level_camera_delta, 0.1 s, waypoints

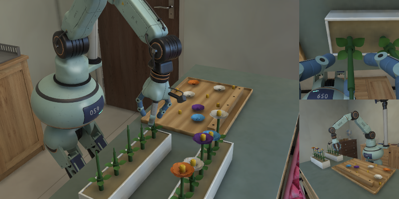R -13 551 927, -19 98 10, -87 -12 -48, 46, tips 0 -32 147, 28 17 147, -25 14 146. Base. Camera 699, -2 46 89, 100 3 0

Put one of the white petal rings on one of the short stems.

R501426501500500500519t500491500i507504500m489506501 B500499500
